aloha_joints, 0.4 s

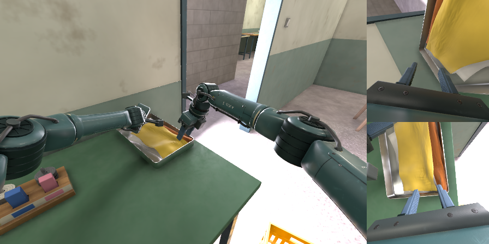R joints 84 11 -81 41 -87 71 -15, 666 -68 74, 18 35 -92, 68 -72 -14, 45. L joints 91 8 -119 46 -130 35 -42, 782 110 89, 85 2 -53, -47 49 -74, 54. Torso joints 321. Base. Head -6 31. Camera 119 -9 471, 85 -9 -52, -10 -99 0
[1.592, 0.131, -2.075, 0.808, -2.275, 0.607, -0.728, 0.49, 1.462, 0.194, -1.408, 0.712, -1.518, 1.246, -0.254, 0.41, 0.321, 0.000, 0.000, 0.000, -0.101, 0.549]

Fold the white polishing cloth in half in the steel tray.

[1.776, 0.322, -2.032, 1.128, -1.905, 0.790, -1.109, 0.70, 1.548, 0.297, -1.432, 0.943, -1.550, 1.322, -0.095, 0.70, 0.321, 0.000, 0.000, 0.000, -0.100, 0.551]
